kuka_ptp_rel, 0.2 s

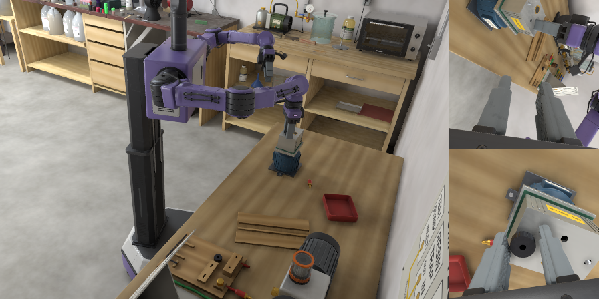R joints 98 23 79 86 67 100 -163, 530 -52 193, 1 0 -100, -25 97 0, 34. L joints 151 93 39 128 113 69 24, 415 201 331, 19 -80 -57, 15 -55 82, 30. Torso joints 787. Base. Camera 451 -1417 934, -11 84 -53, 98 17 6

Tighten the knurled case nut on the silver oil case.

R: PTP_REL {A1 0.09, A2 -0.11, A3 -0.05, A4 -0.06, A5 0.02, A6 0.12, A7 -0.10}
L: PTP_REL {A1 0.00, A2 0.05, A3 0.01, A4 0.01, A5 -0.04, A6 0.04, A7 -0.01}
